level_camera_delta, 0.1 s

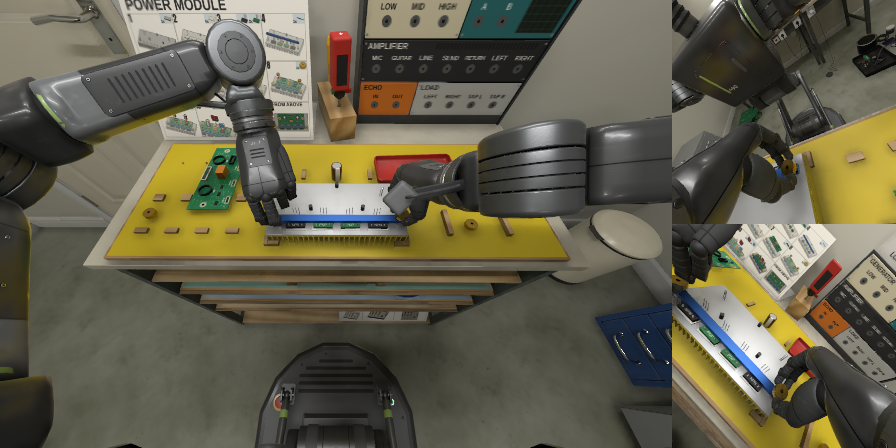R 121 332 236, 0 100 0, -24 0 97, 16, tips 15 31 124, 25 61 125, 6 62 126, -10 42 57, -22 41 51. L -118 331 238, 1 100 0, -24 0 97, 17, tips 15 -30 124, 24 -62 126, 6 -61 125, -10 -43 56, -22 -42 51. Base. Head 0 45. Camera 410, 0 84 54, 100 0 0

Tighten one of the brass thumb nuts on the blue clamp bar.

R499500500500553499485t501509497i499494498m500493497r500500500l500500500 L501502500500553501485t500489497i499506498m500505498r499501501l501501500 B500500500
